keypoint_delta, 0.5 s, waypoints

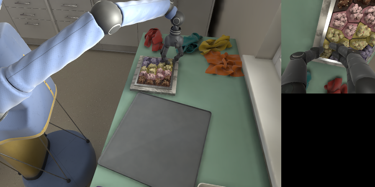R 160 774 1010, -8 99 -7, -100 -8 -5, 20, tips 0 -25 177, 15 12 178, -15 24 178. Base. Camera 835, -2 73 69, 100 3 0

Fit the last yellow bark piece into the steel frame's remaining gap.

R495470489517501503483499501t500491500i500516500m500509500 B500500500
